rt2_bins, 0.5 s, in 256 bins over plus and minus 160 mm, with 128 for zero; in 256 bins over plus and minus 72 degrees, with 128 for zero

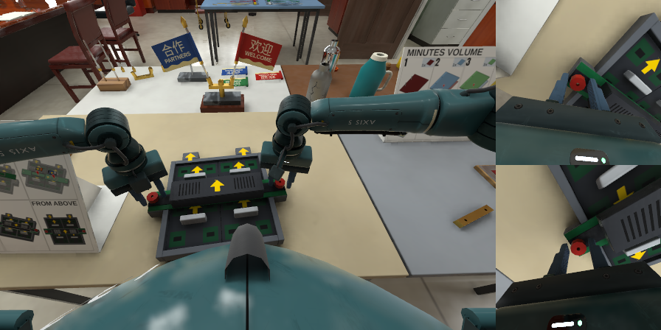R 418 -87 55, 0 0 -100, 17 99 0, 37. L 374 240 55, -1 0 -100, 53 -85 -1, 37. Base. Head 0 49. Camera 107 0 476, 66 0 -75, 0 -100 0

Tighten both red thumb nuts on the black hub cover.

0 128 128 128 128 127 70 255 128 128 128 128 128 70 254 128 128 128 128 128
